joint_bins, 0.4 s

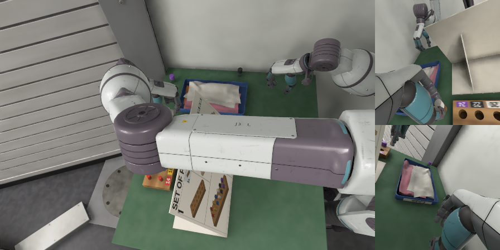R joints 8 23 -27 138 1 -92 30, 443 -101 89, 0 -1 -100, 100 9 0, 36, tips 21 29 154, 30 86 154, 6 86 154. L joints 98 41 -115 66 137 -78 -104, 686 290 112, -10 6 -99, 47 88 1, 3, tips 23 -42 153, 25 -75 155, 8 -56 79. Torso joints 554. Base. Camera 122 564 945, 47 -27 -84, -68 -72 -14

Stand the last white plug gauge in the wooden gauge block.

128 128 128 128 128 128 128 78 128 128 128 128 128 128 128 128 128 132 160 124 154 129 147 145 0 128 128 128 128 128 128 128 128 128 128 128 128 128
